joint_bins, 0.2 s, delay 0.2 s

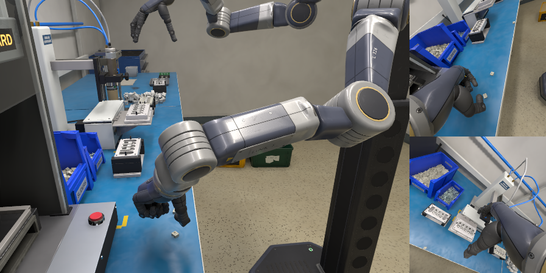R joints 24 86 -56 84 51 -99 45, 588 -111 365, 0 0 -100, 100 0 0, 96, tips 15 -12 123, 21 106 124, 4 106 125, -13 107 122, -28 104 102. L joints 48 57 -53 39 81 -81 -69, 554 359 46, -15 -13 -98, -64 76 0, 12, tips 17 -27 106, 18 -64 107, 6 -43 74, -10 -40 66, -21 -39 60. Torso joints 667. Camera 541 852 413, -10 -92 -37, -99 11 -1

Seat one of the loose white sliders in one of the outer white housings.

128 128 128 128 128 128 128 255 128 128 128 128 128 128 128 128 128 128 128 128 128 128 128 125 130 129 121 129 127 123 29 128 128 128 128 128 128 128 129 128 128 128 129 127 128 128 128
